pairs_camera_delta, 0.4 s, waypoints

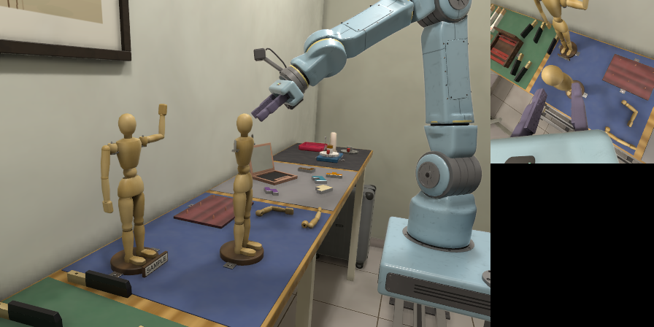R 28 -112 790, -75 66 2, -20 -25 95, 41. Base. Camera 1223, 2 -97 -24

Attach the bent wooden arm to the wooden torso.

position x=+14 y=+23 z=+57 rotation rx=-15.5 ry=+19.9 rz=-4.8 grip=-9 | base forward=+0 left=+0 turn_left=+0.0
